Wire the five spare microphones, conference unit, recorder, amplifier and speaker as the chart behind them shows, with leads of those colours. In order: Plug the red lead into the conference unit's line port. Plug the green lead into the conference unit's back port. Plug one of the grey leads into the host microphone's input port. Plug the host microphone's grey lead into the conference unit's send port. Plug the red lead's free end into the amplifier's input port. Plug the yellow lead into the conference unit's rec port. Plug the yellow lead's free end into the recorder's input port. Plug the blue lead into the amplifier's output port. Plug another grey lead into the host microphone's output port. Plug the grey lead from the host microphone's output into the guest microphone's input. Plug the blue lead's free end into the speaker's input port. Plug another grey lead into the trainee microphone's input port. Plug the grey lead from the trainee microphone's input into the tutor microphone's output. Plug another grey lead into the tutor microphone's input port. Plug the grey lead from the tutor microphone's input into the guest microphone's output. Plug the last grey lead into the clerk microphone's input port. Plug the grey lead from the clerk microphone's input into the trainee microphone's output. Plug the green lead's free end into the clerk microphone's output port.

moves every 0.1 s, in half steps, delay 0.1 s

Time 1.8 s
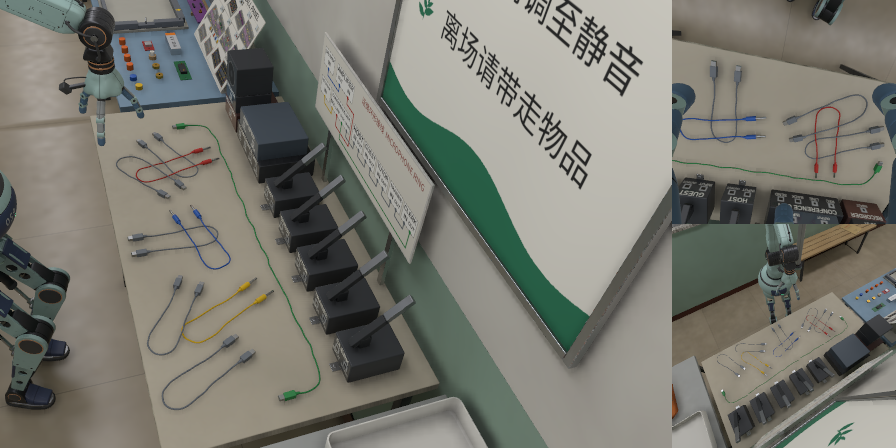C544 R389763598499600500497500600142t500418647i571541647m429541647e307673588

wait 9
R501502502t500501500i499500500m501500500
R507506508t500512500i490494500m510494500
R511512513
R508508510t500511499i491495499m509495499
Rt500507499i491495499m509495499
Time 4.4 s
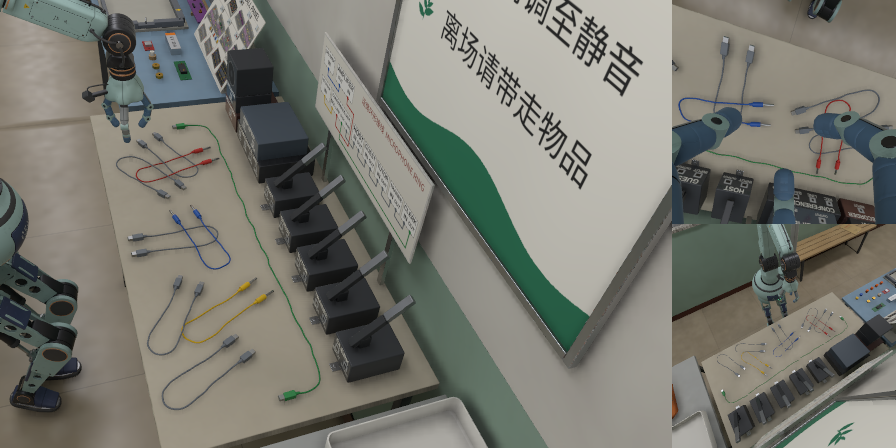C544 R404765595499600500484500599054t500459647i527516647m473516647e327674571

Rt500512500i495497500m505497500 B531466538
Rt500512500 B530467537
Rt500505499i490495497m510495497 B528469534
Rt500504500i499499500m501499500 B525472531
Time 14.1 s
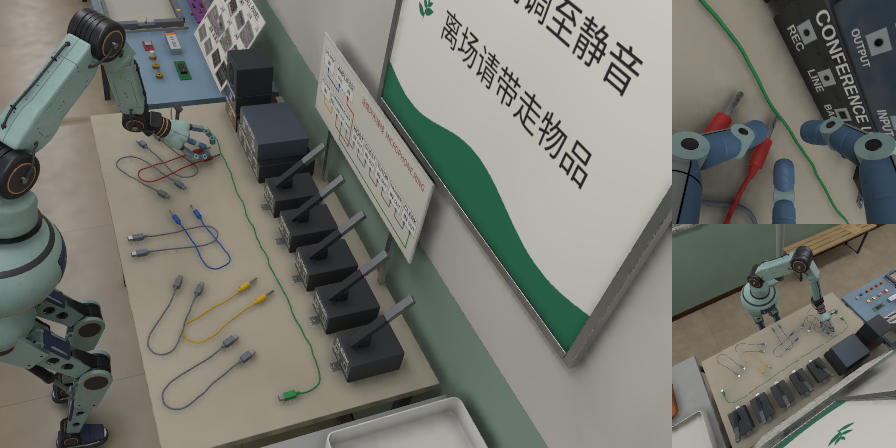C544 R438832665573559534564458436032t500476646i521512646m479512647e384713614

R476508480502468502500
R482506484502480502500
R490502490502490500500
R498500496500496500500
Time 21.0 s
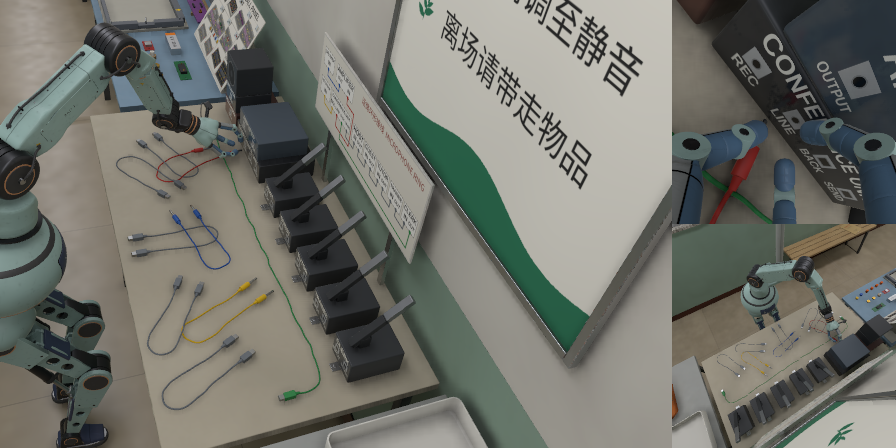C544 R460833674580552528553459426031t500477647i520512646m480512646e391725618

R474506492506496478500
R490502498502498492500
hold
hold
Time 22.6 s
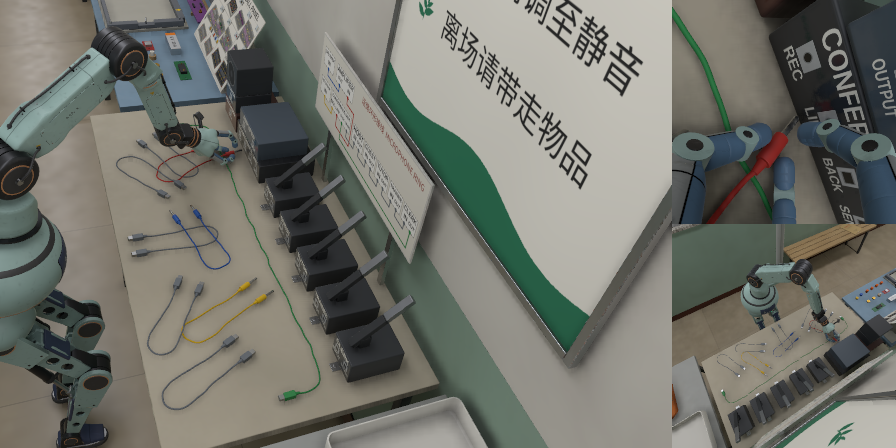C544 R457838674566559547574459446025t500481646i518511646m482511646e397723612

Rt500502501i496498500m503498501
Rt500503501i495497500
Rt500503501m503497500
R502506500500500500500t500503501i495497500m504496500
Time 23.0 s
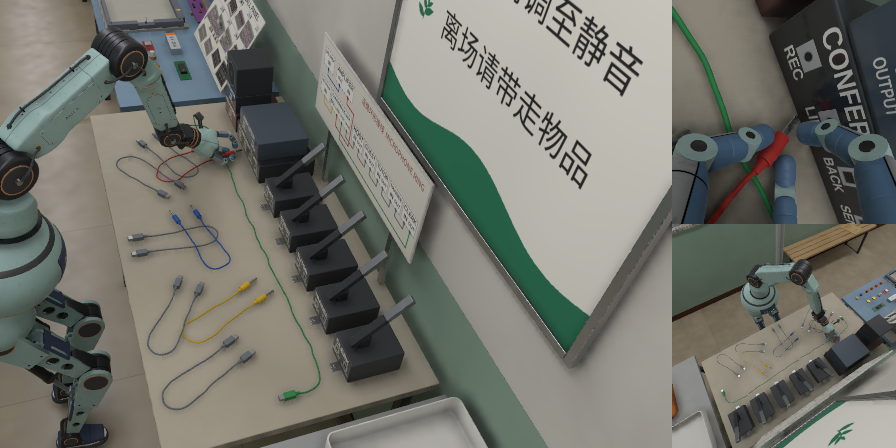C544 R457839674566559547574460446018t500484646i516509647m485510647e397723612

Rt500503501i495497500m504496500
R500504500t500498501i495497500m499499500
Rt500501499i497498498m503496498
Rt500504497i494497496m507494495
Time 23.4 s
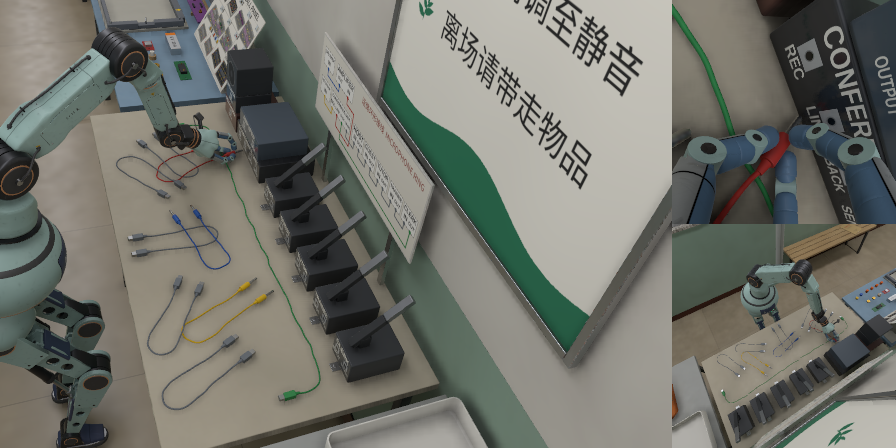C544 R457839674566559547574460446012t500486646i510506647m487510647e397723612

Rt500506497i493496494m510492494
Ri494497496
Rt500506498
Ri497499499m508492495
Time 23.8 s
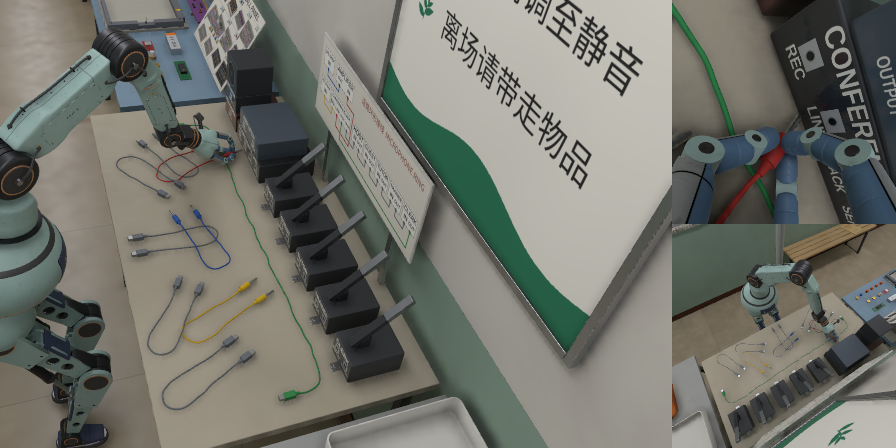C544 R457839674566559547574460446007t500487645i506503643m489509646e397724612

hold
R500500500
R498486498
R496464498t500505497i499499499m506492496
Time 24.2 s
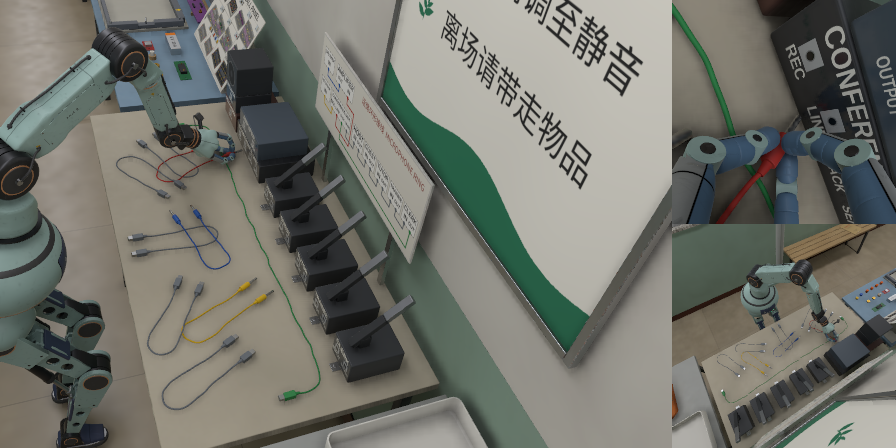C544 R457839674566559547574460446007t500487646i506503643m489509646e396722611

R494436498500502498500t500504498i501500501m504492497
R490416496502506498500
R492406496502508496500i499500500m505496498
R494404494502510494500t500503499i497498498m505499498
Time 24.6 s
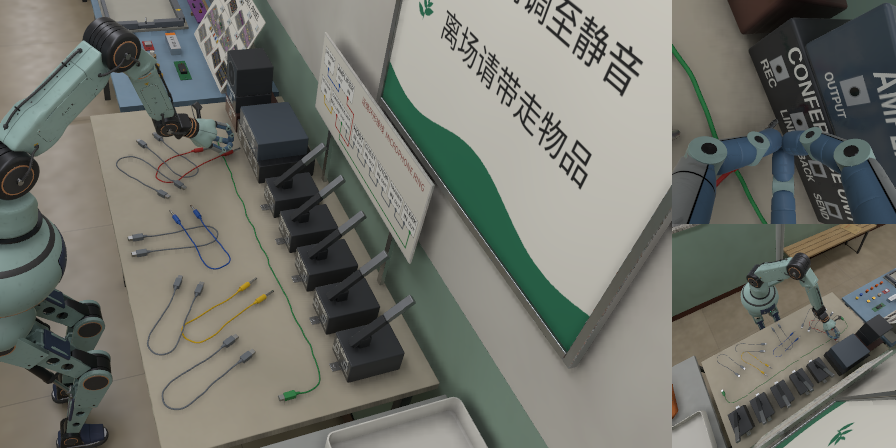C544 R456824673568557546572459444001t500490644i506503644m492503644e390710606

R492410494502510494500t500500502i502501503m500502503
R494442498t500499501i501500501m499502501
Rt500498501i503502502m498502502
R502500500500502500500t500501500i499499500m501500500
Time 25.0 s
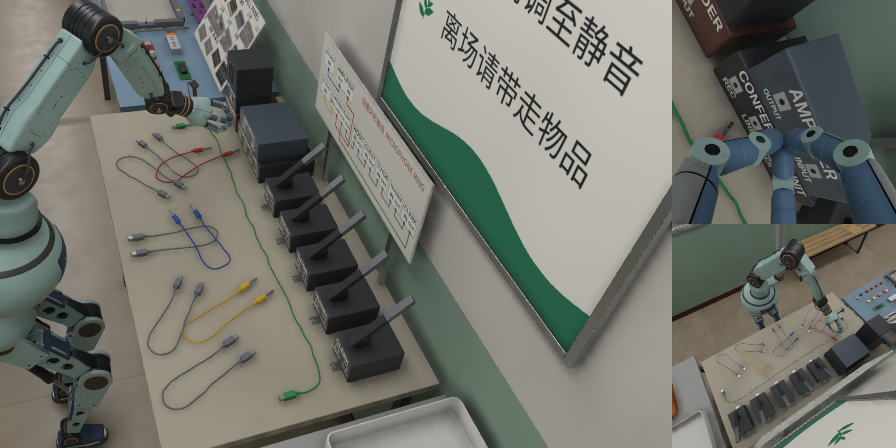C544 R455808672572555543568457440003t500490646i508504646m492504646e386702602

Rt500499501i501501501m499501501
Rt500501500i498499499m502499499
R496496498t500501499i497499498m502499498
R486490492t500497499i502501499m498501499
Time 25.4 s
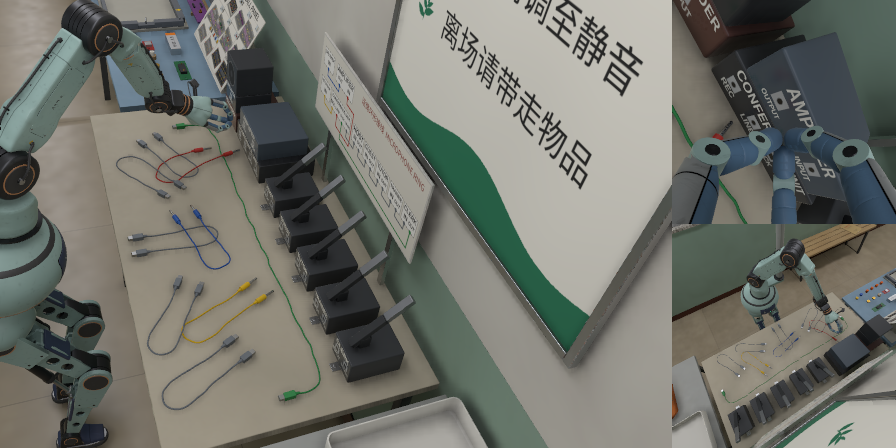C544 R455808672572555542567457440003t500490646i508504646m492505646e385702602

R472490484t500490501i510506501m491505501
R458510480500496502500t500486501i514508502m487508502
R458540484498494504500
R476572496496492506500
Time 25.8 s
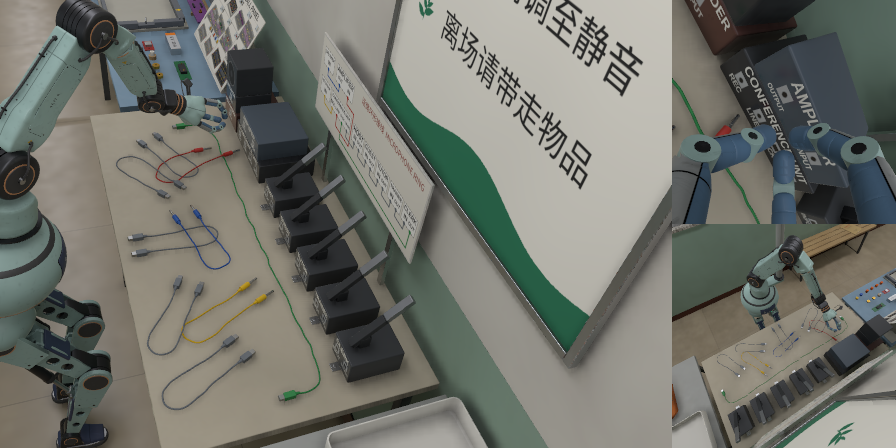C544 R448809668571555544569458441023t500479646i516509646m484509646e383700601

R496590508498492506500
R508588510498494504500
R508574510498496502500
R506552508
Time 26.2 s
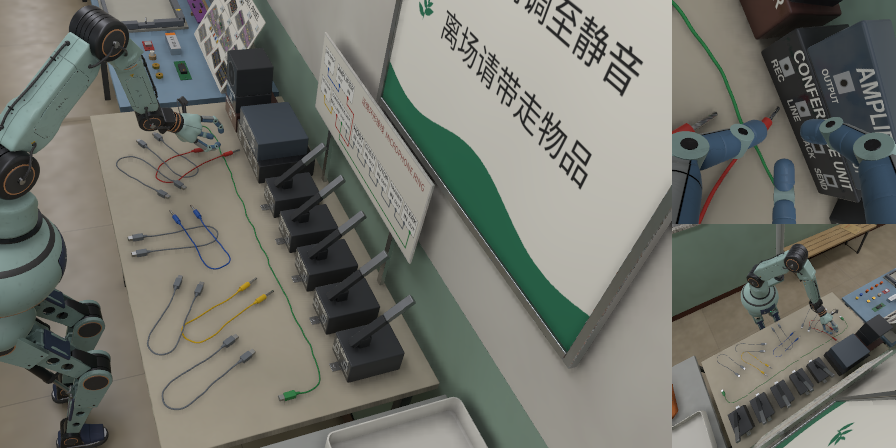C544 R447827670567559546573459445032t500476646i521512647m479512647e390712609

R506530504
R504512502
hold
hold
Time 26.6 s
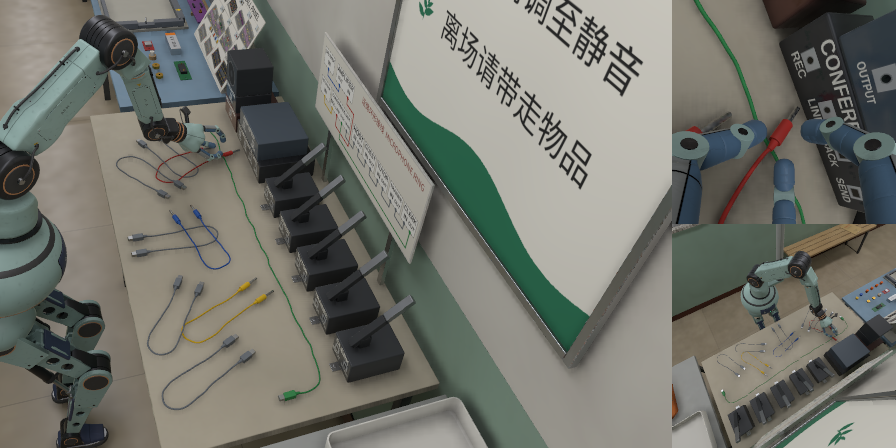C544 R448833671567559546573459446032t500476646i521512647m479512647e391716611

R514506504500498500500
R530510508500496500500
R536512510500494500500
R532512510500494500500i499499499m501499499
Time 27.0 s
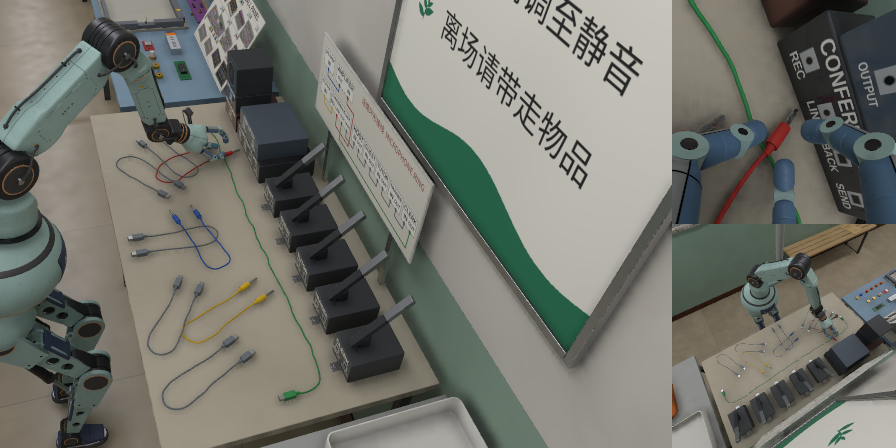C544 R452834672566559547574459447032t500476646i521512647m479512647e394718610

R522518506t500503499i494497498m505497498
R510520504t500502500i498499500m502499500
R504516504t500502499i496498499m503498499
R502512502t500505498i493496497m507496497
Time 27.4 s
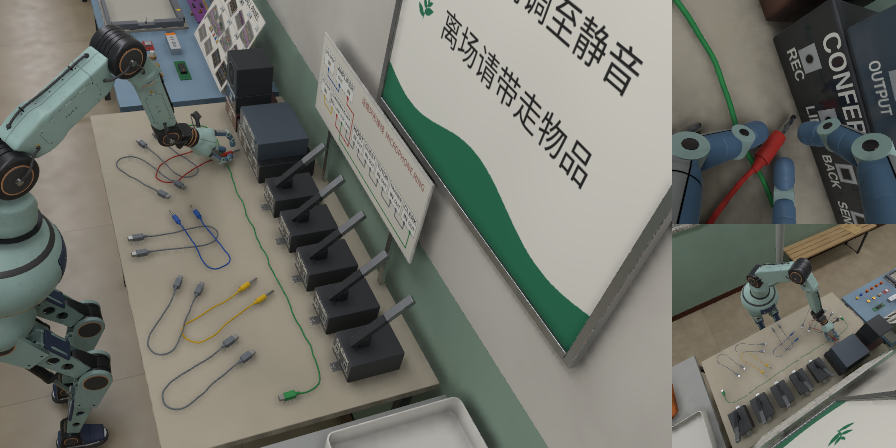C544 R456838673565559548575459448026t500478646i518510646m482510646e396722611

Rt500499501i501501500m499501500
R500508498i503502501m497501501
Rt500499503i500500502m499500503
Rt500500502i498499501m501499502
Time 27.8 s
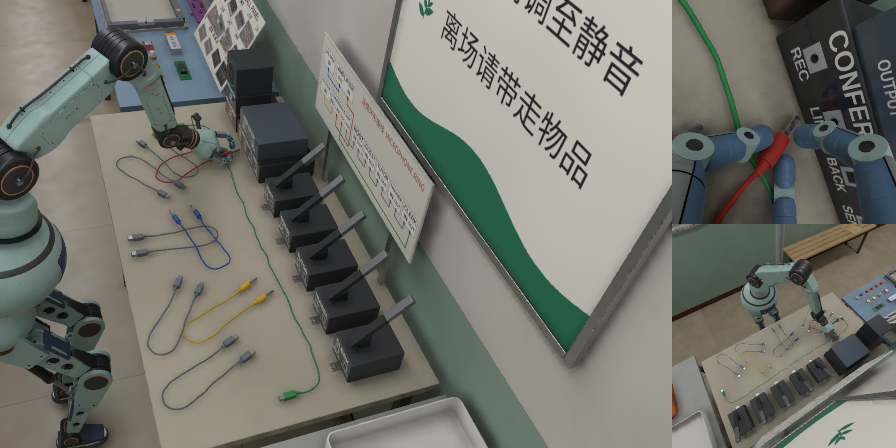C544 R456839674565558549575459448022t500482645i517510646m484510645e397723611

Rt500501502
R502506500t500502501i496498500m503497500
Rt500502501i496498500m504496500
Rt500498501i496498500m499499500
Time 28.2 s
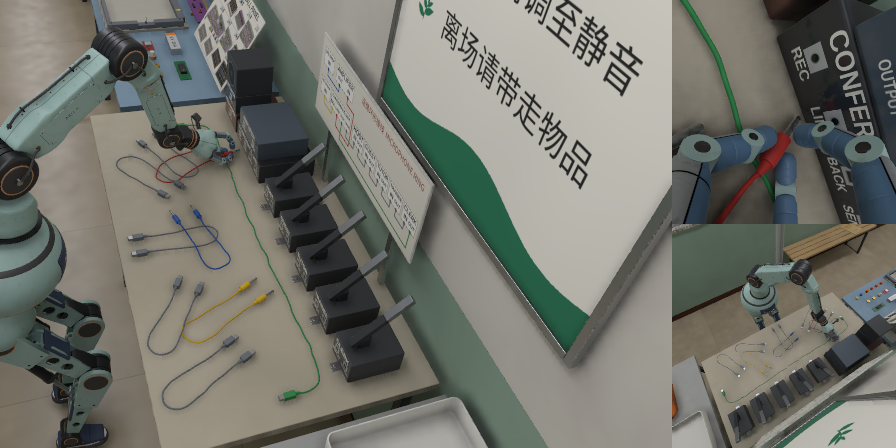C544 R456839674565559549575459448015t500486646i514508647m487510647e397723611

Ri496497500
Rt500501500i498498499m504496498
Rt500505498i494497496m508493496
Rt500507498i493496495m511492495
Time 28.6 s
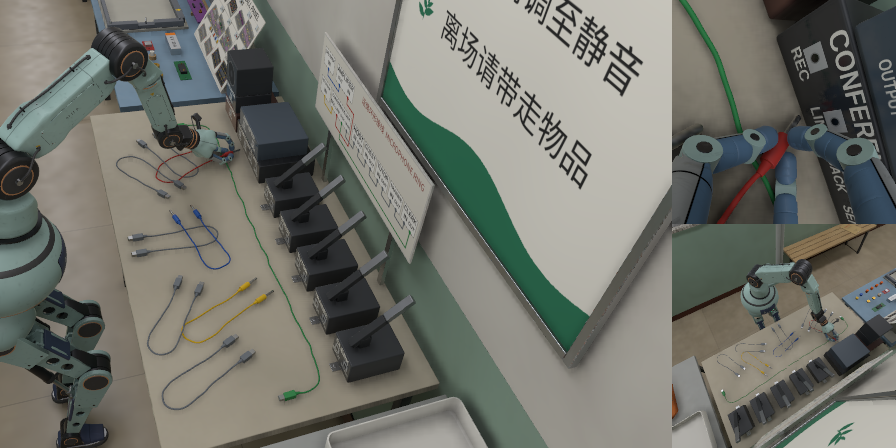C544 R456839674565559549575459448011t500486646i510505646m487509647e397723611

hold
Rm508492495
Rm508491495
hold
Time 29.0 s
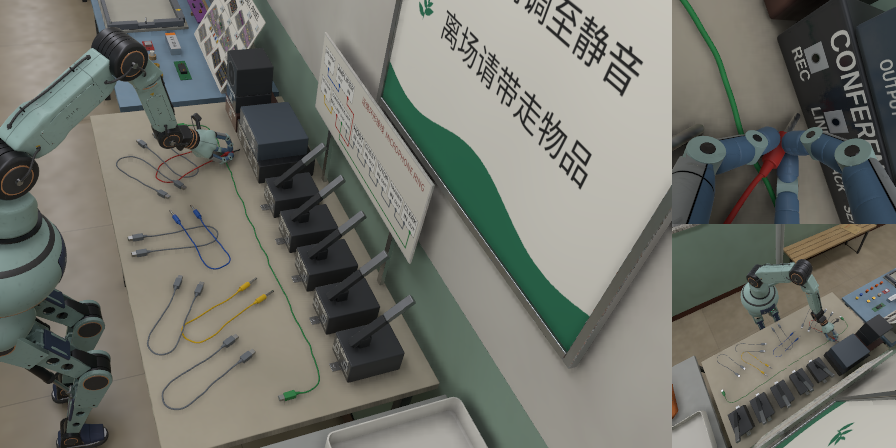C544 R456839674565559549575459448007t500487646i506503643m489510647e397723612

hold
R500496500
R500488500t500506497m507490495
R500478500t500505497i499500500m505491496
R498468498t500504498i501501501m504492497
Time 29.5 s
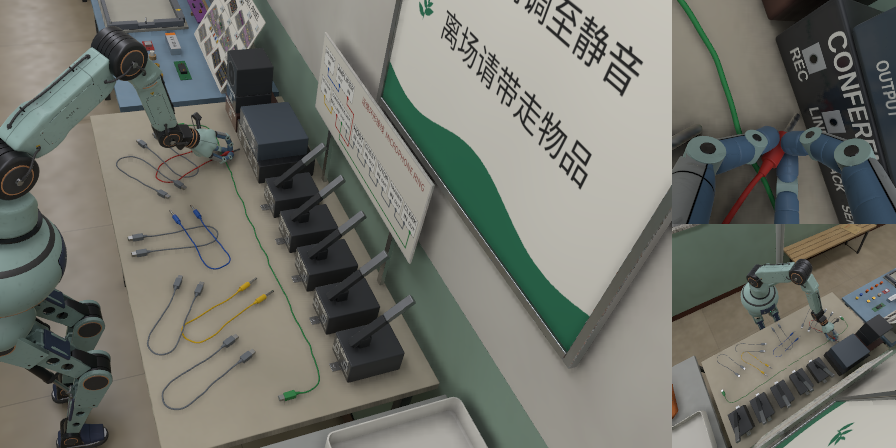C544 R456838674565559549576459448006t500487646i506503643m490509646e396722611

R498456498
R498444498m504492497
R498436498500504500500i499500500
R498430498502510500500t500504498i502501501m502494498
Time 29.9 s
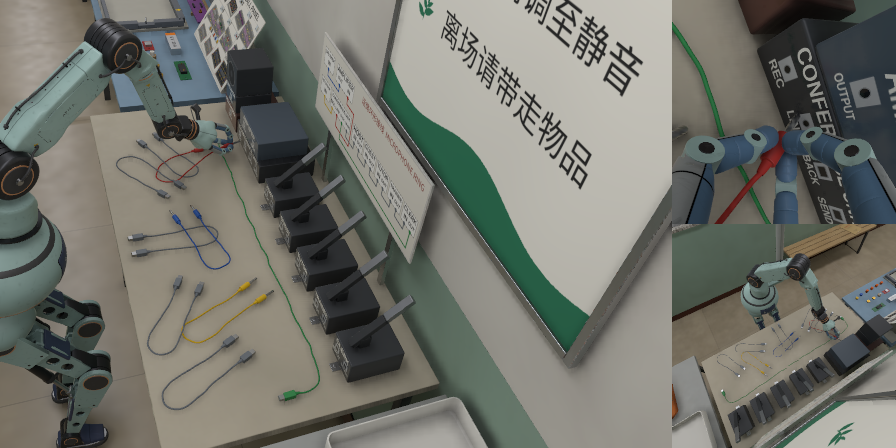C544 R455827673565559548575459448008t500486646i506504644m489508647e392712606

R496434498502516498500
R492448498502522498500
R486472498502526498500
R478502494502528498500t500505498i499499499m504493497
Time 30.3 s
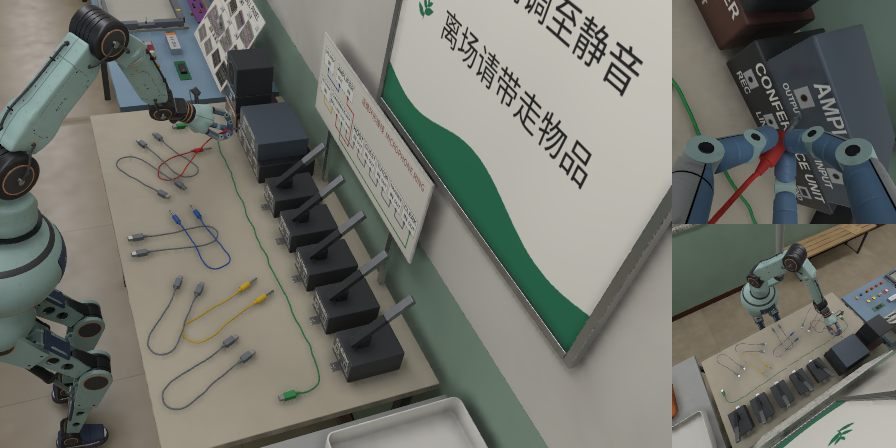C544 R455815672570557542569459440009t500486646i508504644m488508647e387706604

R474536492502526498500t500504498i500500499m503494497
R474564492502524498500i500501500m503495498
R480574494502518498500i501501501
R484572496500512498500
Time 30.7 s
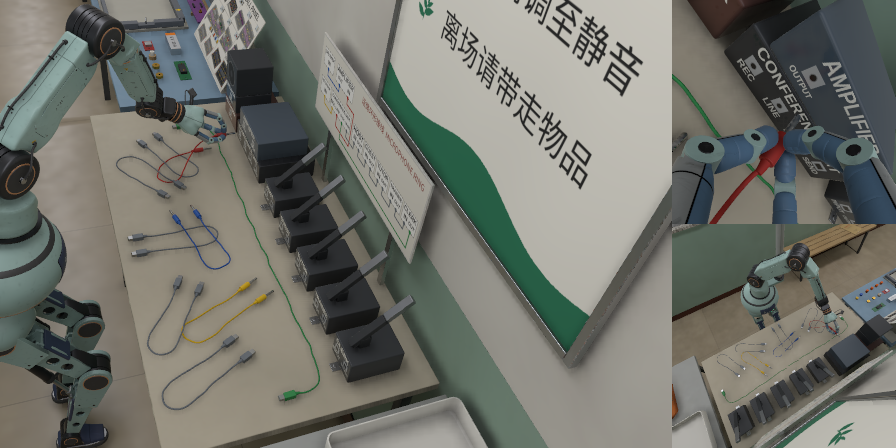C544 R449823670578556527554460426009t500486646i508505644m488508647e385714614

R490556500500506500500
R492536502
R496516500
R500506500
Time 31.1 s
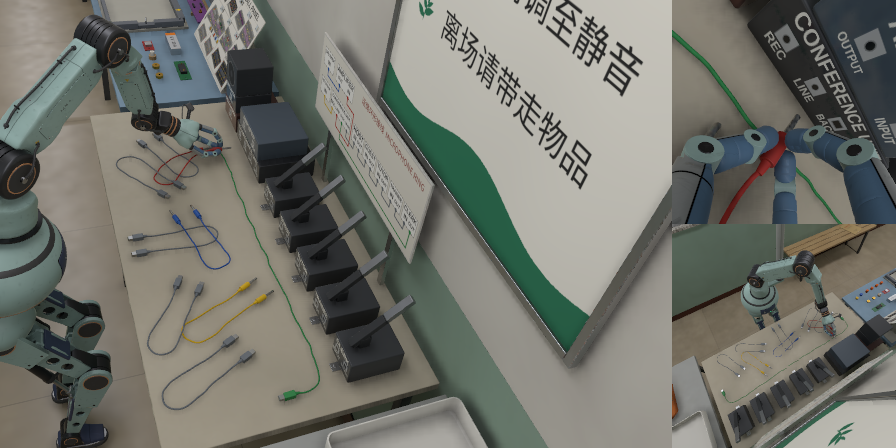C544 R447834670580555524551460424010t500486646i508505645m487508647e385720618

hold
hold
R508494502500498500500
R516488506498494502500
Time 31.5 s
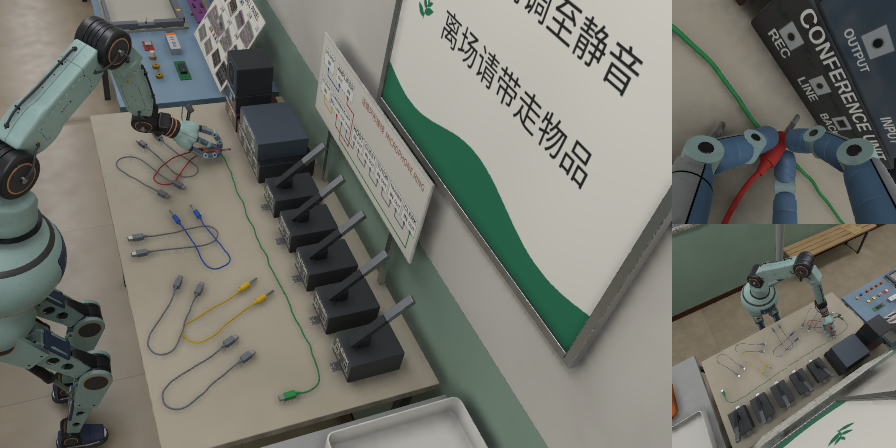C544 R448834670580555524551460424010t500486646i508505645m487508647e386720618

R520486508498492504500
R520488508500492502500
R528494510
R534498512
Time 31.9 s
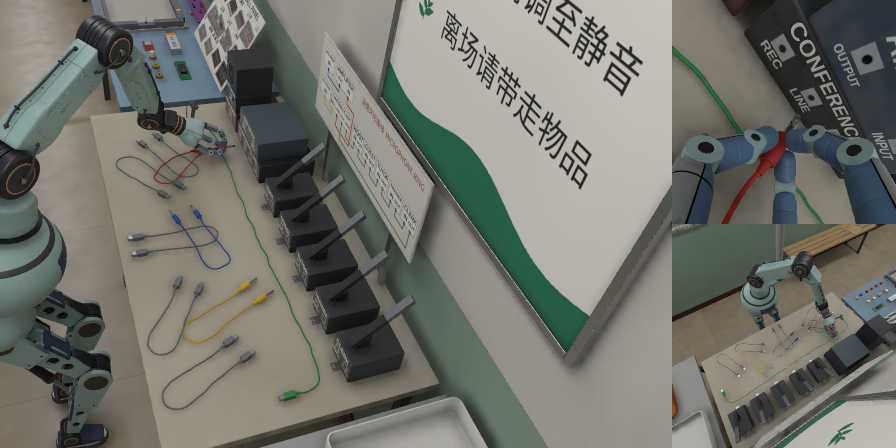C544 R452831672578557528556460427010t500486646i508505645m487508647e388719616

R528498512
R520498508
R516500506
R514500506
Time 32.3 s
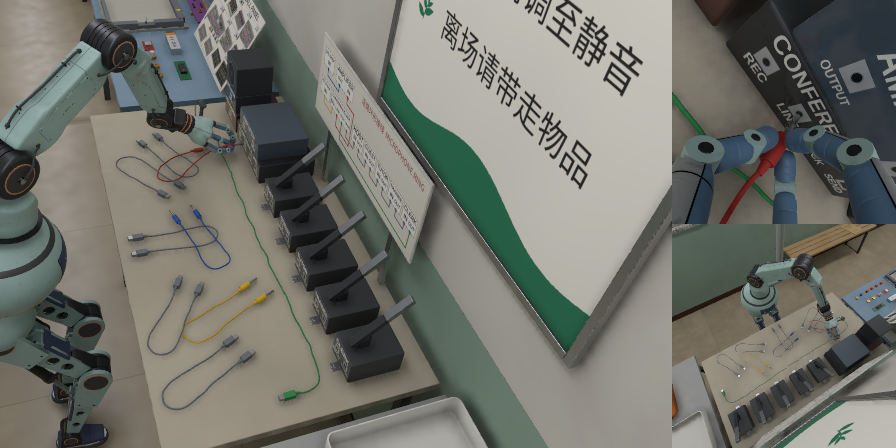C544 R458831674577557528556460427010t500486646i508505645m487508647e390721616

R514500506
R514500504
hold
R502500502
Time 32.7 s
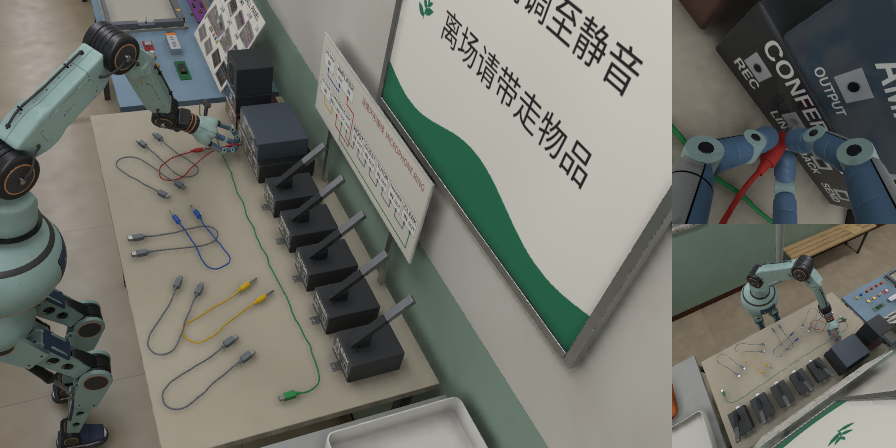C544 R460831675577557528556460427010t500486646i508505645m487508647e391722616

R502500502
hold
Rt500503499i499499500m504496498
Rt500501500i499500500m501499500
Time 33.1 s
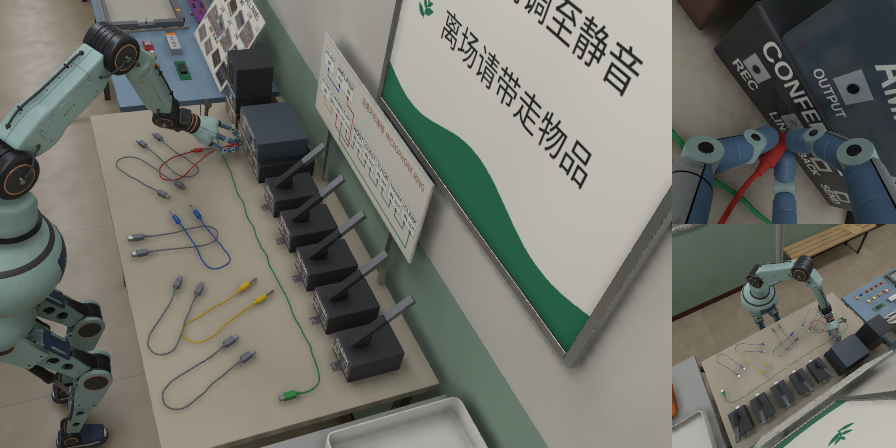C544 R461831675577557528556460427010t500486646i508505645m487508647e391722616

Rt500499500i501501500m499501500
Rt500497500i504502500m497502500
Rt500495499i506503500m496502499
Rt500491500i510505501m493504499
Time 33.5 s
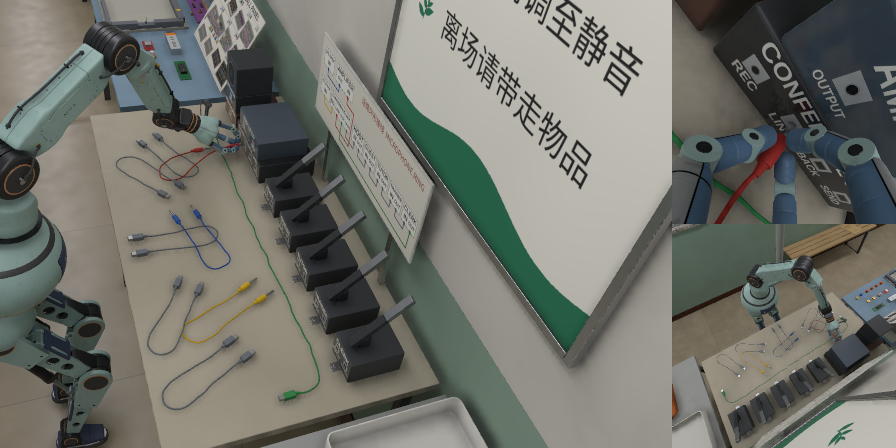C544 R461831675577557528556460427016t500483646i511506645m485510647e391722616

Rt500494500i509505501m495502499
Rt500496501
R498502498i504502501m499500500
R492510496502500490500
